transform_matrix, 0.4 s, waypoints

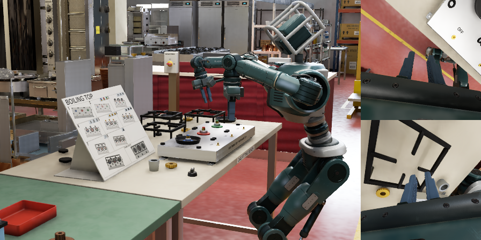R 388 -412 962, -27 16 -95, -95 -20 23, 18. L 385 362 1013, 0 0 -100, 0 -100 0, 27. Base. Camera 687 2290 1362, -6 -98 -18, -100 6 0
right matrix: 0.158 -0.950 -0.269 0.388 -0.966 -0.205 0.158 -0.412 -0.205 0.235 -0.950 0.962; gripper: 0.018
left matrix: 1.000 0.000 0.001 0.385 0.000 -1.000 0.000 0.362 0.001 0.000 -1.000 1.013; gripper: 0.027
base: 0.000 0.000 0.000

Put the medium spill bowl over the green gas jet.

right matrix: -0.106 -0.936 -0.336 0.357 -0.991 0.074 0.108 -0.538 -0.076 0.345 -0.936 0.944
left matrix: 1.000 0.000 0.000 0.385 0.000 -1.000 0.001 0.362 0.000 -0.001 -1.000 1.012
